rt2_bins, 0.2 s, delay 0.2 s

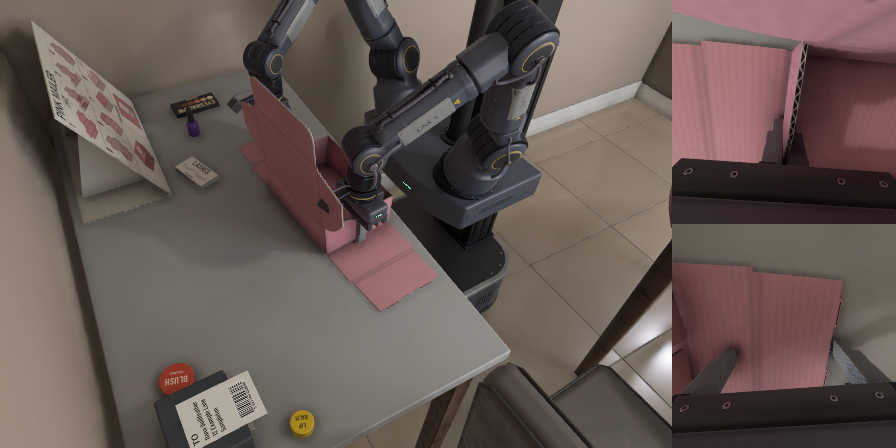R 461 -133 15, -1 5 -100, 21 -98 -5, 110. L 439 227 15, 0 0 -100, 8 -100 0, 3. Base. Camera 832 794 800, -34 -58 -74, -86 50 1

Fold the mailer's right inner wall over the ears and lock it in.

0 127 129 135 133 104 126 0 128 128 128 128 128 128 255 128 128 128
